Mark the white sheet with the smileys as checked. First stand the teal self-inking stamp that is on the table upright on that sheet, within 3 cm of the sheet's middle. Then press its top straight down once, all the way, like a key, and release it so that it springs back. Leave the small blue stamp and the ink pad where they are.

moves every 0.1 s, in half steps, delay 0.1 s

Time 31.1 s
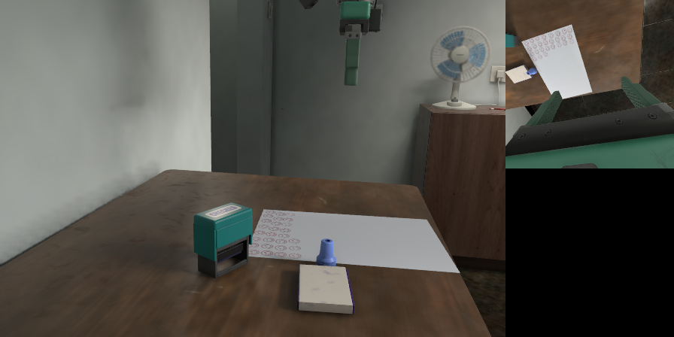C514 R544511452500600500520500598110e630457458

hold
R500506500
R500520500e500518500
R500536500e500536500
R500550500e500548500
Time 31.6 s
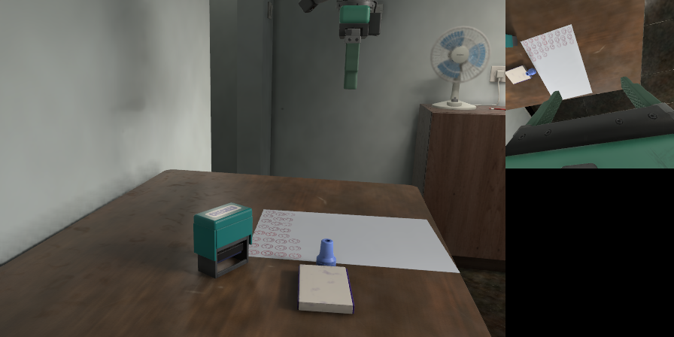C514 R544515452500600500520500598110e630460458

R500552500e501548498
R500552500e501548498
R500540500e500544500
R500524500e499534504
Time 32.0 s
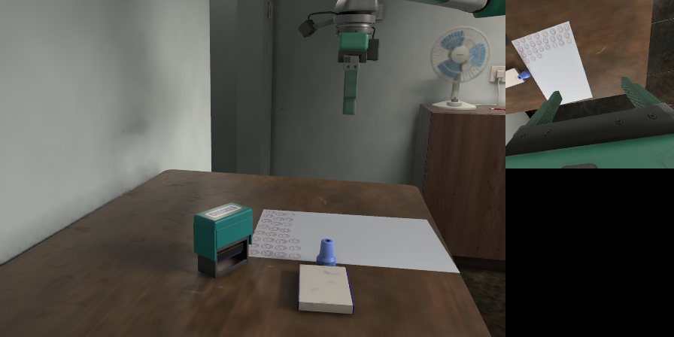C514 R544525452500600500520500598110e630470458

R500508500
hold
hold
hold
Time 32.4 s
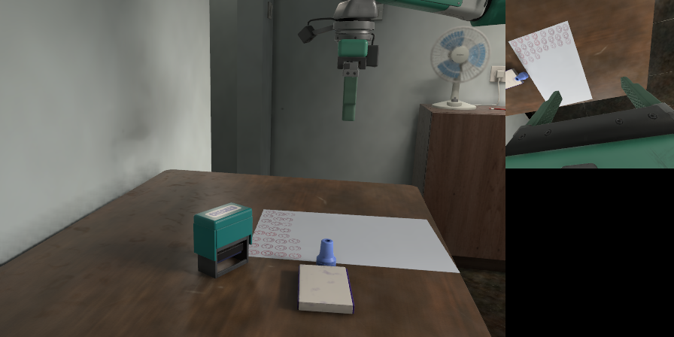C514 R544526452500600500520500598110e630472459

hold
R489506485500504503500
R474512467501508506500
R455518442503512509500
R443522431504516512500
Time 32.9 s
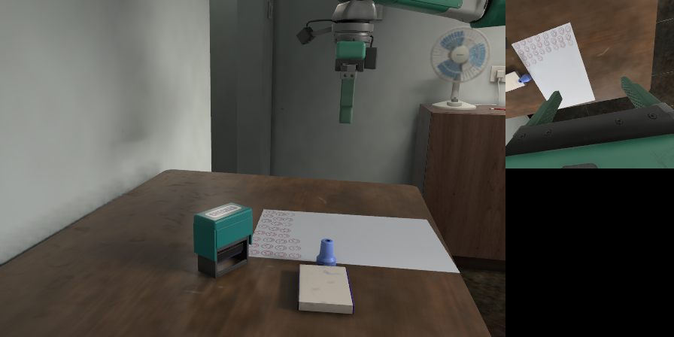C514 R541528448498600501524500597110e627474456

R437526419504518515500
R435528418504518515500e457518460
R435528418506518516500e453514460
R434526420506518516500
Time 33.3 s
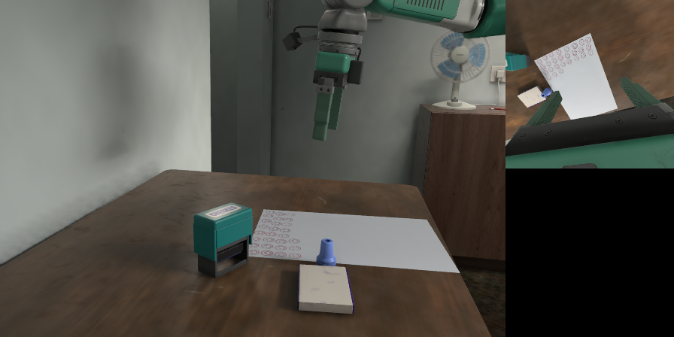C514 R528533432488599504536500593110e618478448

R435526418507518515500
R432526416507518515500
R432526416509520516500
R434526420509520516500e437496447
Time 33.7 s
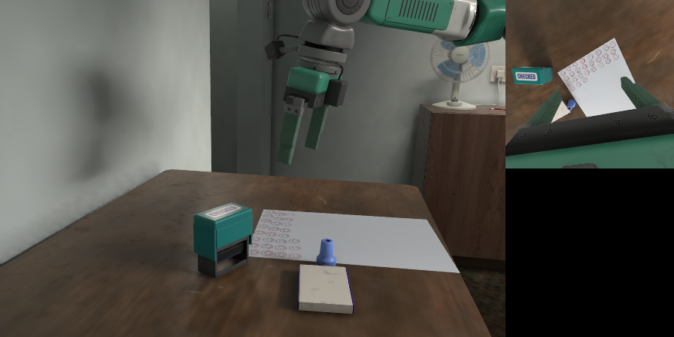C514 R515538415480597511547500588110e606480437

R436526421509518516500e434490444
R434524423509518516500e433486439
R437524422508518513500
R443522428506516512500
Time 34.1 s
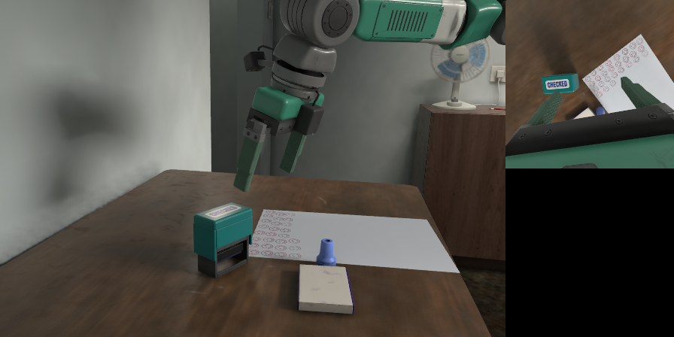C514 R503543401474595519558500582110e596478428

R454516444506512509500
R469512461505508506500
R482506480504504505500
hold
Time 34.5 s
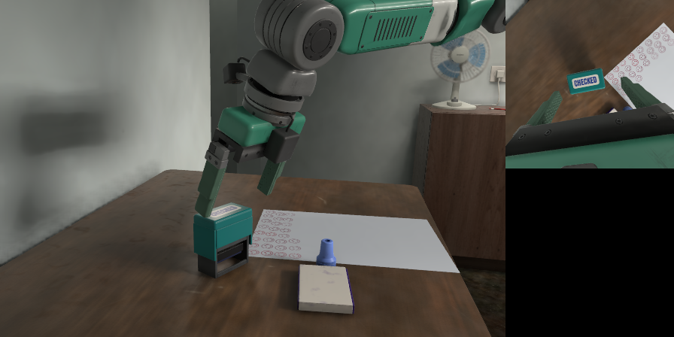C514 R494547388470592526565500576110e585474414

hold
hold
hold
R495518507
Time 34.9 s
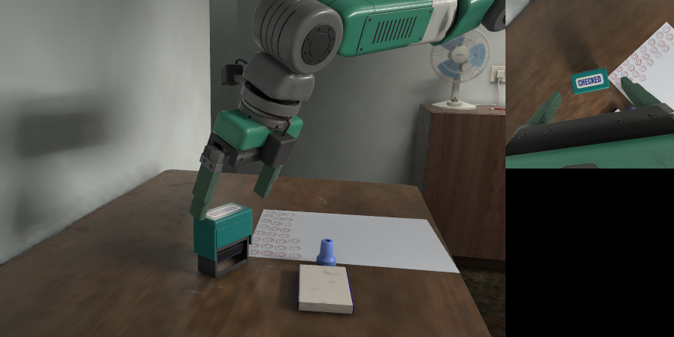C514 R493547388469591527565500576110e585474414

R491538516
R487552522500502500500
R487556525
R489544519
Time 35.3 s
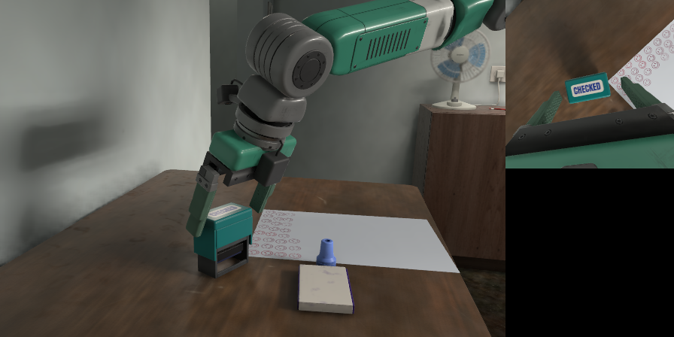C514 R491556392470591527566500575110e583474410

R494530513
R497514505
hold
hold
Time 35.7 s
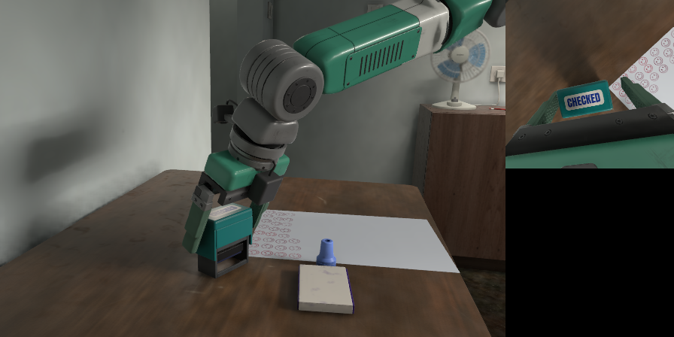C514 R490560394469591527566500575110e582473407

R502500501500500500460
R500500500500500500460
R500500500500500500460
R500500500500500500460
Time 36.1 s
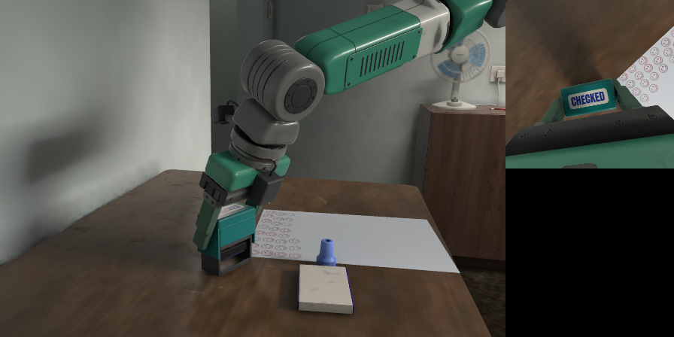C514 R490560394469591527566500575073e582473408

R500500500500500500490
R500500500500500500490
R500500500500500500490
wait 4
R500480500
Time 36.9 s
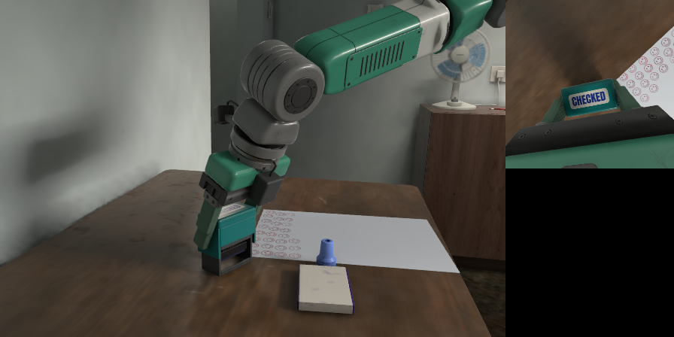C514 R490560394469591527566500575073e582474408

R502458501e504498532
R513434509
R531424519
R558440533
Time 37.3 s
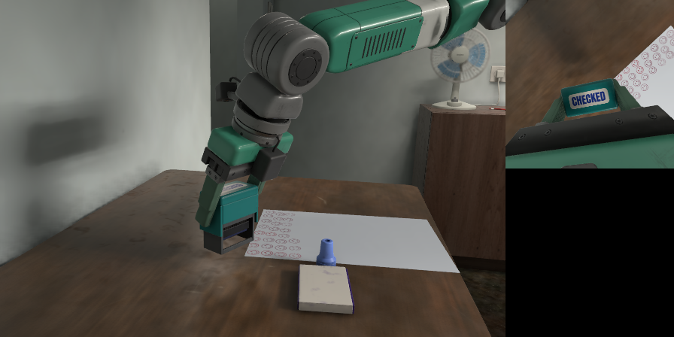C514 R493549395469591527566500575073e587475417

R577464547
R592488554e592542557
R594498554e598540549
R594502554e603538538
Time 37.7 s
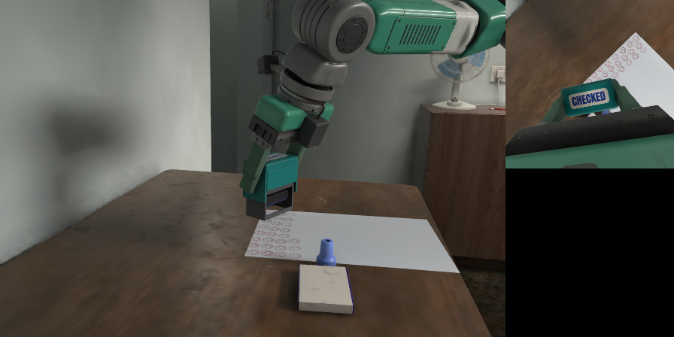C514 R510544405469591527566501575073e605483429

R596502555e606536530
R596502555e607530526
R593508552e603522523
R578528542e586514516
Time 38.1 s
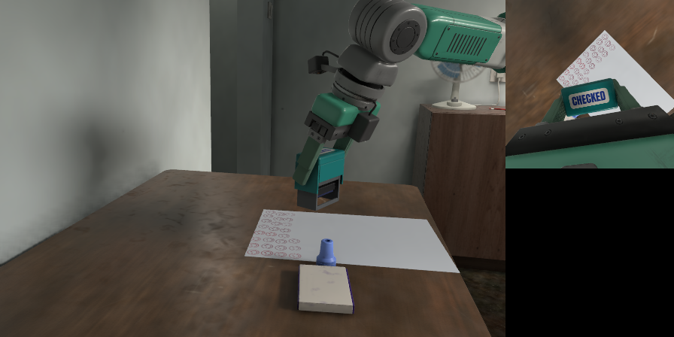C514 R526544415469591527566501575073e621488434

R561550535e565506511
R537556521
R516546509
R503526500
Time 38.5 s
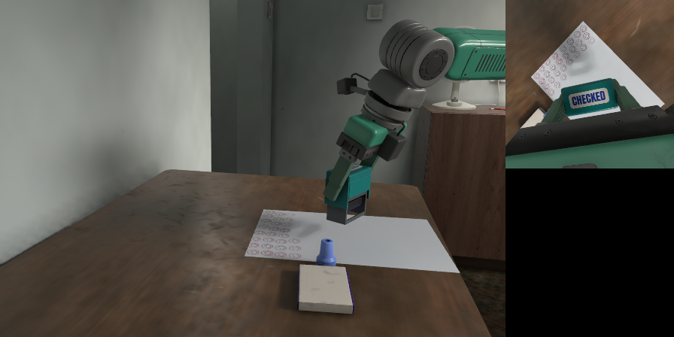C514 R537554420469591527566500575073e635490436

hold
hold
hold
R497512500
R497524500
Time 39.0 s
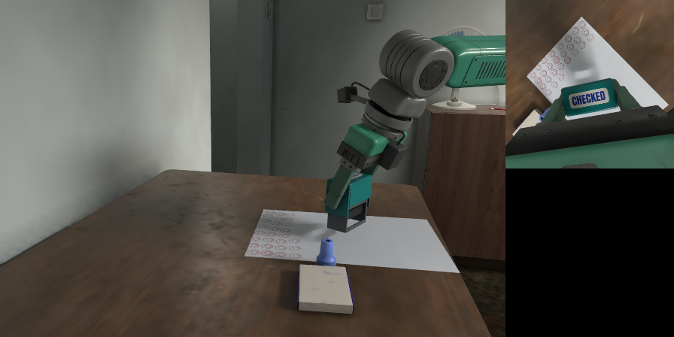C514 R537555420469591527566500575073e635491435

R498526499
R500518500
R500510500
R500504500500500500523
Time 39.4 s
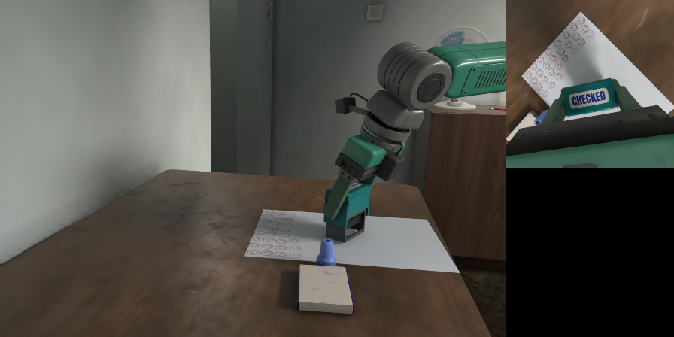C514 R537560420469591527566500575073e635491434

hold
hold
hold
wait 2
R502476501489500488500
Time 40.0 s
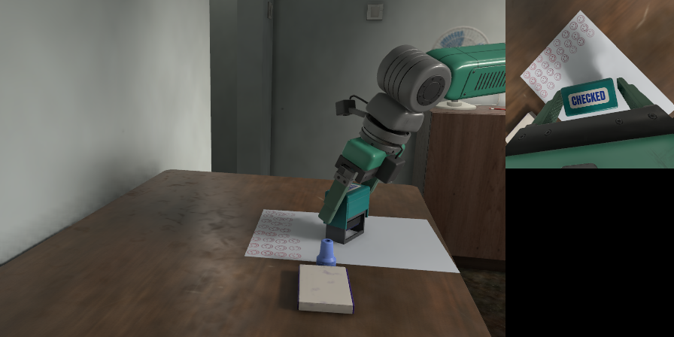C514 R537560420469591527566500575096e635491434

R506454502480500476500
R505444503475500470500
R507454500473500469500e462482520
R508468499473500469500e457480519
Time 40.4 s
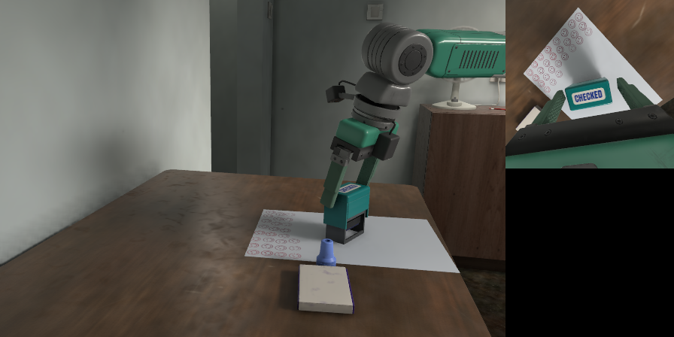C514 R538552421484598515566500575096e629489437

R507480500473500472500
R506490499482500480500
hold
R501500498
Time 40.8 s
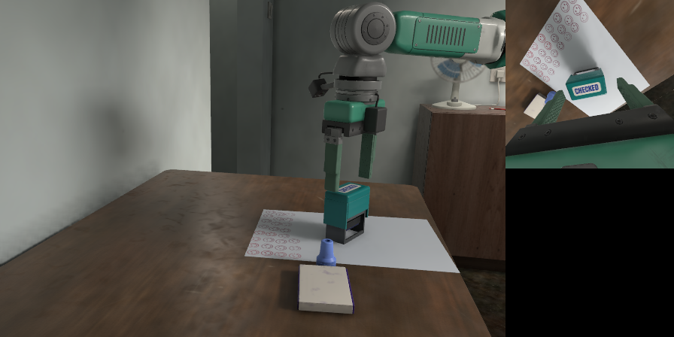C514 R539548421500600500566500575096e624486439

R501502498500500500460
R500500500500500500460
R500500500500500500460
R500500500500500500460
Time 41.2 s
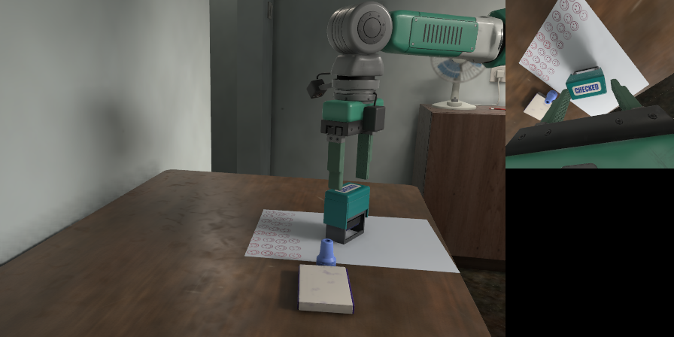C514 R539549421500600500566500575064e624486439

R500500500500500500460
R500500500500500500474
hold
hold
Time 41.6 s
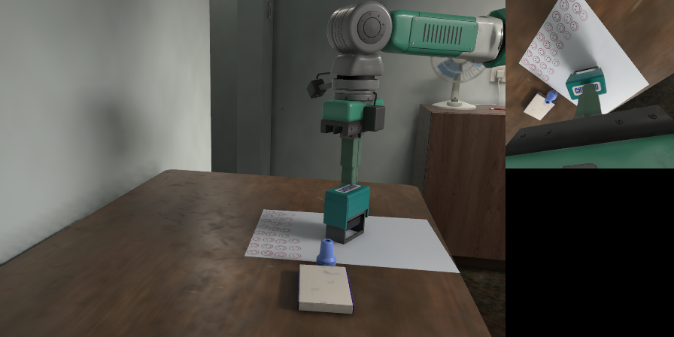C514 R539549420500600500566500575000e624486439

R500502500
R500512500
R500522500
R500528500
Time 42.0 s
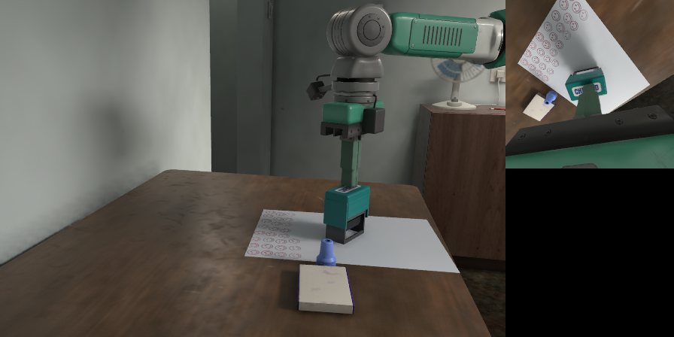C514 R539551420500600500566500575000e624487438

R502528501
R503528500
R503528500
R503526500
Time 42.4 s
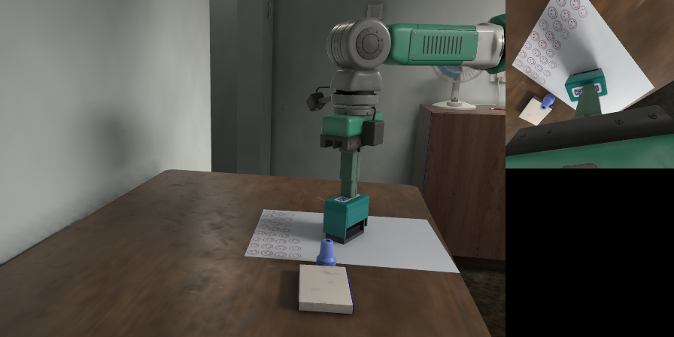C514 R539554420500600500566500575000e624487437

R504530501
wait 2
R503516500
R501498498
R500476500e500494510
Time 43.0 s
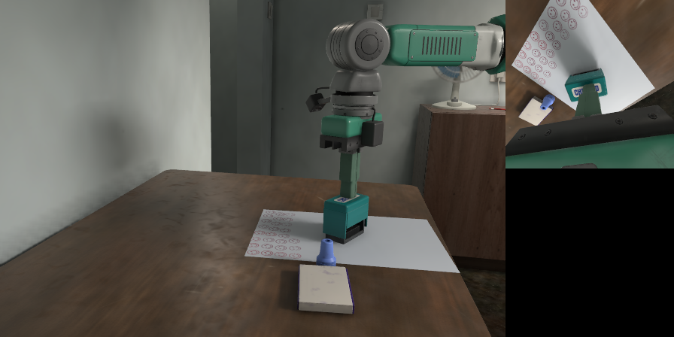C514 R539554420501600500566500575000e624487437

R500450500e500488517
R502430501e499486519
R500418500500500500540e496486519
R499418502500500500540e495486518
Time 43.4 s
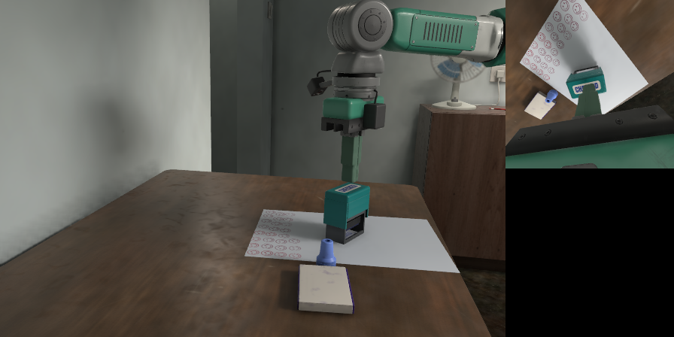C514 R539546420500600500566500575000e624486440

R499426502500500500540e491486516
R500444500500500500540e492488511
R500466500500500500540e494492508
R500484500500500500540
